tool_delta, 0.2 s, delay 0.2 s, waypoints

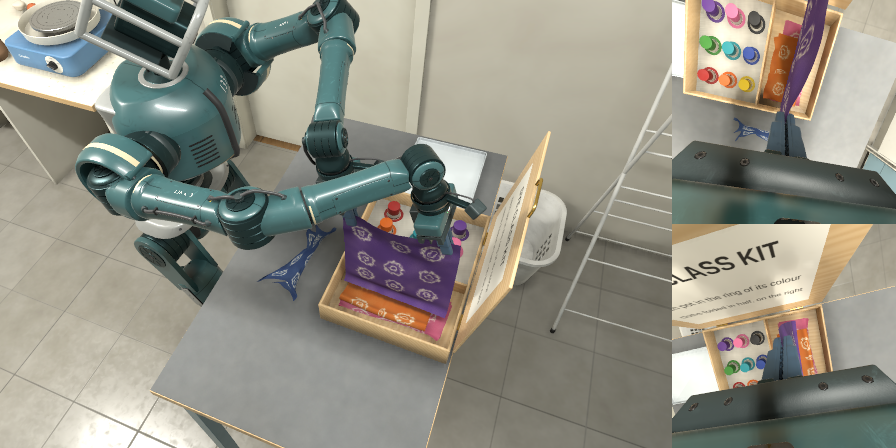R 177 816 563, 30 95 -12, -38 0 -92, 2. L -6 816 639, 19 98 -8, -38 0 -92, 2. Base. Camera 1091, -4 79 61, 100 5 0

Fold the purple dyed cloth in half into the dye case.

R506459483500500500498 L502460482500500501498 B500500500
